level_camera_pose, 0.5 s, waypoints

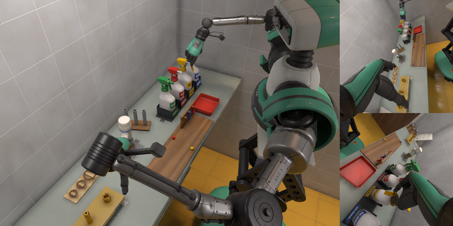R 115 766 1257, -18 95 24, -45 14 -88, 5, tips 15 32 124, 16 59 126, 6 45 62, -10 42 56, -22 42 51. L -125 564 404, 0 100 0, 11 0 -99, 96, tips 15 12 123, 21 -106 124, 4 -106 125, -13 -107 122, -28 -104 102. Base. Camera 1823, -1 67 74, 100 2 0
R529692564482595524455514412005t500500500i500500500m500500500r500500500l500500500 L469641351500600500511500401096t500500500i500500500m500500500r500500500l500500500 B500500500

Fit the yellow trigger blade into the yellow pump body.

R527691565482595524455514412000t501508498i501493498r500499501 L469641351500600500512500401096
